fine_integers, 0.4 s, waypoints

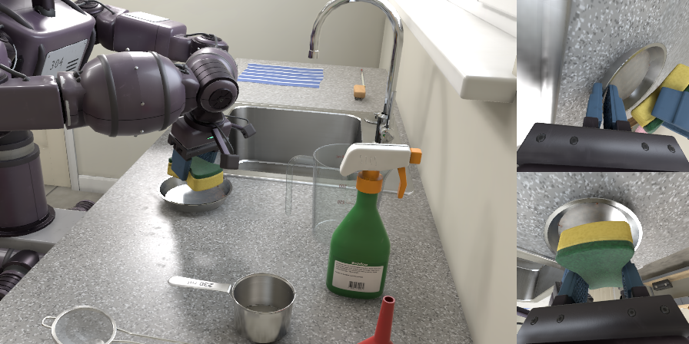R 650 -341 983, -27 21 -94, -59 -80 -1, 44. L 641 -264 936, 10 -57 -82, 15 -80 58, 7. Camera 888 -1165 1362, -13 90 -41, 99 16 4
64964,-34083,98312,-28351,9324,5008,4392,64097,-26409,93594,25190,2246,618,702

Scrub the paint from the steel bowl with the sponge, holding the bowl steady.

65099,-35637,99943,-28352,9325,5070,4175,64126,-26396,93546,25246,2316,557,655
